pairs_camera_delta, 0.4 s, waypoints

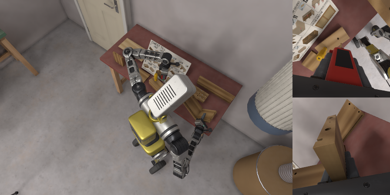R 480 148 1570, 48 -70 53, 58 70 41, 18. L 141 -174 1489, 1 44 90, -17 89 -43, 42. Base. Camera 1580, -2 -43 -90

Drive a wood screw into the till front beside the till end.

R: position x=+17 y=+12 z=-9 rotation rx=-17.5 ry=+20.7 rz=-9.6 grip=-17 | L: position x=-1 y=+0 z=-1 grip=-10 | base forward=+0 left=+0 turn_left=+0.0
